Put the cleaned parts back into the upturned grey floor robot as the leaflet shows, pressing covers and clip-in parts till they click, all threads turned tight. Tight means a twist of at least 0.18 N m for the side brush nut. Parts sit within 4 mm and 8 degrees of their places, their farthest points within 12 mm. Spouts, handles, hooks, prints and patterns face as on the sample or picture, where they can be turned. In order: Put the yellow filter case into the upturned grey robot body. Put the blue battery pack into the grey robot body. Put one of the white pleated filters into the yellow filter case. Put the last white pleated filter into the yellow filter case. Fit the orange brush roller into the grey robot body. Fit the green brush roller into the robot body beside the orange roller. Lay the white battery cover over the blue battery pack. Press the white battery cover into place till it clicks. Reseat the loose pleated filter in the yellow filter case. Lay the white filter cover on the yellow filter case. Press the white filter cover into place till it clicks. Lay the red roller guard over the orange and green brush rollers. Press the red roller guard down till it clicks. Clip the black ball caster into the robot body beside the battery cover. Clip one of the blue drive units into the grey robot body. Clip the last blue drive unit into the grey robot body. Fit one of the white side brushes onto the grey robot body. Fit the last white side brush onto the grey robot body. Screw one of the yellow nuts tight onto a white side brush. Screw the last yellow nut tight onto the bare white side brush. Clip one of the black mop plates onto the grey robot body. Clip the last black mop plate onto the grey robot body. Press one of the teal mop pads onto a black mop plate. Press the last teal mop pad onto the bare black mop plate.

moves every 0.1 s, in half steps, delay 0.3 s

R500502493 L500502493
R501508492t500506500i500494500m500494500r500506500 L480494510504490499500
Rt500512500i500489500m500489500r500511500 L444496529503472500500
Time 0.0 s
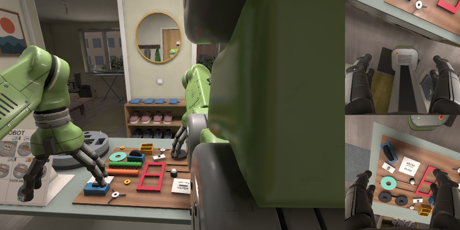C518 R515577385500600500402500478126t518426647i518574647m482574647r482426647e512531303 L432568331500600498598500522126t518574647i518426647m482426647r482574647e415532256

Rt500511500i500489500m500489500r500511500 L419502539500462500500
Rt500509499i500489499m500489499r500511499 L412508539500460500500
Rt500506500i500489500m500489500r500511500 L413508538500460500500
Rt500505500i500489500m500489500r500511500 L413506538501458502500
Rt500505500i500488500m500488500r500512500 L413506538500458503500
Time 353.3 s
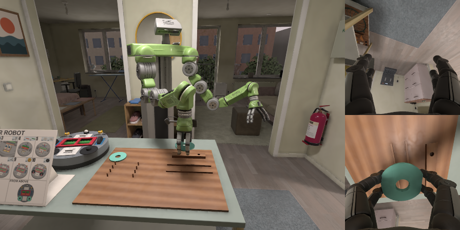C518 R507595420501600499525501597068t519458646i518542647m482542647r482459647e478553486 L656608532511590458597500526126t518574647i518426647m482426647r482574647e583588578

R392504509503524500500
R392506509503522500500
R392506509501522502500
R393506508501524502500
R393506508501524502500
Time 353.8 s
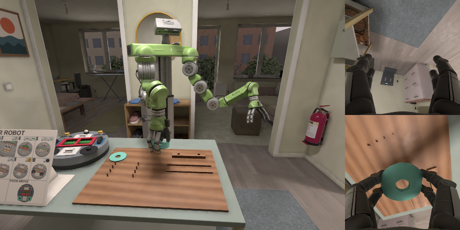C518 R478594424501600499546500589068t519458646i518542647m482542647r482459647e464556493 L656608532511590458597500526126t518574647i518426647m482426647r482574647e583587578

R393506508502522503500
R393506508501522502500
R393506508501522502500
R392506509501522502500
R393506508501524502500
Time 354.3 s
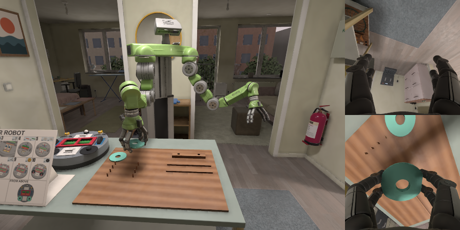C518 R449594427500600500564500577068t519458646i518542647m482542647r482459647e453557497 L656608532511590458597500526126t518574647i518426647m482426647r482574647e583587578

R394506509501524502500e465486514
R393504508501522502500e464486512
R392504509500522500500e462488509
R392508509500522500500e460490507
R393506508500522503500e461486504
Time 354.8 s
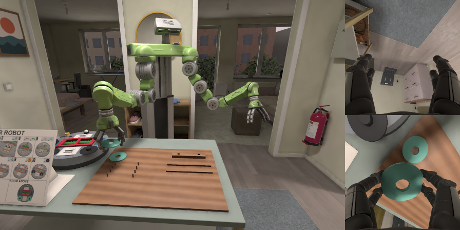C518 R420594431501600500579499561068t519458646i518542647m482542647r482459647e443556498 L656608532511590458597500526126t518574647i518426647m482426647r482574647e583587578

R393504508500524503500
R393504508501524502500
R392506509501522502500
R392506509498522501500
R392504509498522501500
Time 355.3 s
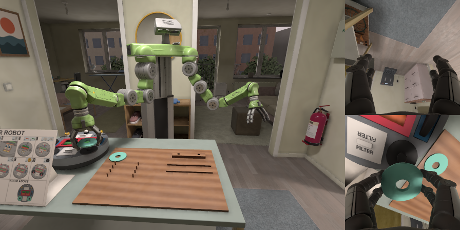C518 R391595435501600500590499543068t519458646i518542647m482542647r482459647e430554495 L656608532511590458597500526126t518574647i518426647m482426647r482574647e584587578

R390504507500522503500
R392506506500524503500
R399506506498526501500
R408510504498526501500
R423524501500518503500
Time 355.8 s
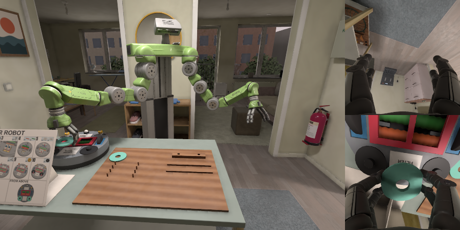C518 R361595438501600500597499523068t519458646i518542647m482542647r482459647e413550491 L656608532511590458597500526126t518574647i518426647m482426647r482574647e584587578

R440536497
R466528495
hold
R496506491
hold
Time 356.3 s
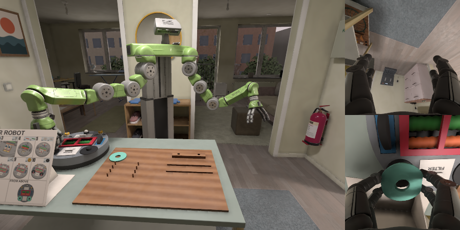C518 R342599441501600500600499507068t519458646i518542647m482542647r482459647e399544488 L656608532511590458597500526126t518574647i518426647m482426647r482574647e584587578

hold
hold
R494514495
R494522495
R495524494
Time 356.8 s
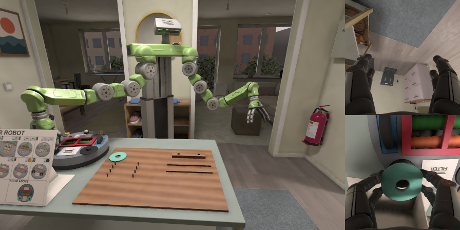C518 R341599440500600500600500507068t519458646i518542647m482542647r482459647e398544488 L656608532511590458597500526126t518574647i518426647m482426647r482574647e584587578

R494520492
R495516494
hold
R495506494
hold
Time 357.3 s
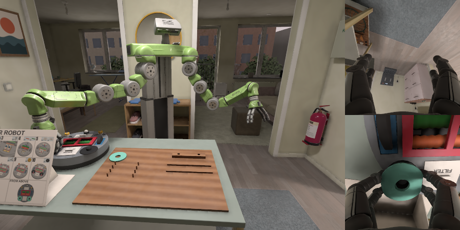C518 R341603440500600500600500507068t519458646i518542647m482542647r482459647e398545488 L656608532511590458597500526126t518574647i518426647m482426647r482574647e584587578

Rt500498500i500503500m500503500r500497500
Rt500492500i500509500m500508500r500491500
Rt500492500m500509500r500491500
Rt500494500
hold
hold
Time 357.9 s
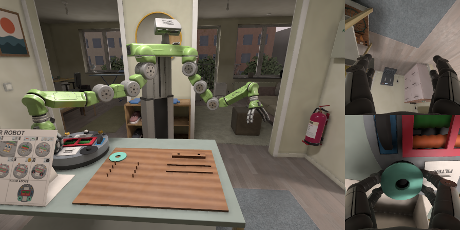C518 R341603440500600500600500507074t519455646i518545647m482545647r482456647e398546488 L656608532511590458597500526126t518574647i518426647m482426647r482574647e584587578

R495504494
R495492494
R495480494
R495476494
R495480494
R495490494
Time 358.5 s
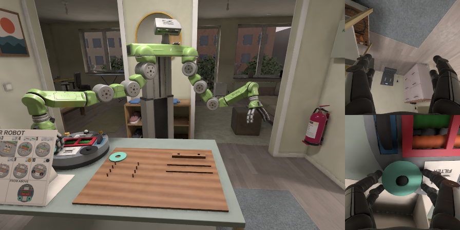C518 R341602441500600500600500508085t519449646i518550647m482551647r482450647e398545488 L656608532511590458597500526126t518574647i518426647m482426647r482574647e584587578

hold
hold
hold
hold
R494504495
hold
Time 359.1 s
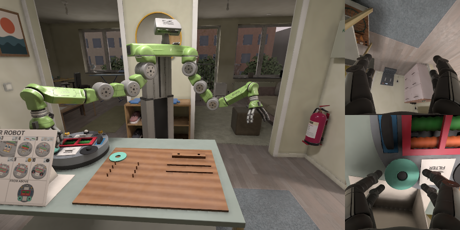C518 R341597440500600500600500507085t519449646i518550647m482551647r482450647e398543488 L656608532511590458597500526126t518574647i518426647m482426647r482574647e584587578

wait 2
Rt500520500i500487500m500487500r500513500
Rt500515502i500490501m500489501r500510501
Rt500514502i500492502m500491502r500508502
Rt500512502i500493502m500493502r500507502
Rt500514500i500492501m500492501r500508501
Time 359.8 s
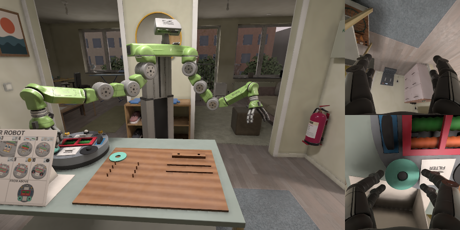C518 R341597441500600500600500507070t519459647i518545647m482545647r482455647e398543488 L656608532511590458597500526126t518574647i518426647m482426647r482574647e584587578

Rt500515499i500491500m500491500r500509500
Rt500516498i500491500m500490500r500509500
Rt500512498i500491500m500491500r500509500
Ri500491500m500491500r500509500
Ri500491500m500491500r500509500
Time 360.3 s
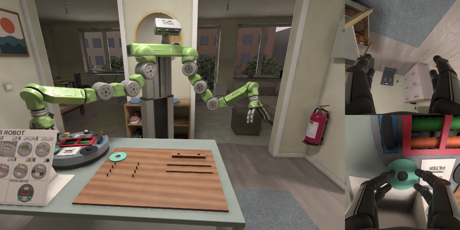C518 R341597441500600500600500507037t519480648i518533648m482533649r482467648e398543488 L656608532511590458597500526126t518574647i518426647m482426647r482574647e584587578

Ri500491499m500491499r500509499
Ri500491499m500491499r500509499
R494508495i500491499m500491499r500509499
R495518494i500491499m500491499r500509499
R495528494m500494499
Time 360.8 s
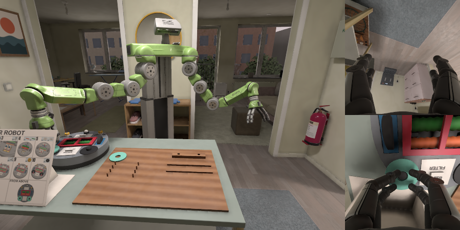C518 R341597441500600500600500507014t519490646i518520648m482520648r482480648e398543488 L656608532511590458597500526126t518574647i518426647m482426647r482574647e584587578

R495530494
R495526494
R495530494i500498499m500499499r500502499
R495536494i500498499m500498499
R495536494
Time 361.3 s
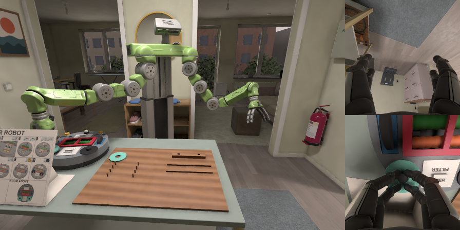C518 R341600441500600499600500507004t519490646i518510647m482510647r482490647e398544488 L656608532511590458597500526126t518574647i518426647m482426647r482574647e584587578

R495536494t499500501
R495538494t499499502i500501501m500500501r500499501
R495534494t498498503i500501502m500501502r500497502
R498518494
R498502494502500496500
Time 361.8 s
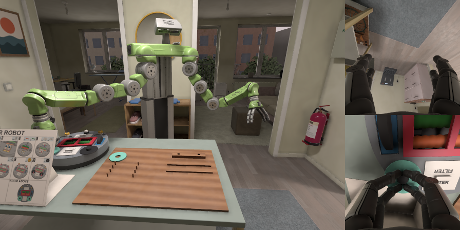C518 R341603441499600499600502507001t519491646i518508645m482509646r482492646e398546488 L656608533511590458597500526126t518574647i518426647m482426647r482574647e583587578

R497484492t501498499i500502500m500502500r500499500
R495472494t502497498
R496476495t501500498i500500499r500501499
Rt500501500
Rm500499500
